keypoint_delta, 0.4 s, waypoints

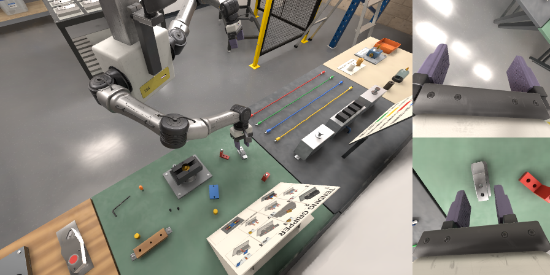R 174 805 538, 14 93 -35, -93 0 -37, 40. L 174 573 1083, 33 92 -18, -41 -3 -91, 94. Base. Camera 868, 0 81 59, 100 0 0

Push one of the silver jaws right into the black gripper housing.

R500533499501500500501501500 L500500500 B500500500
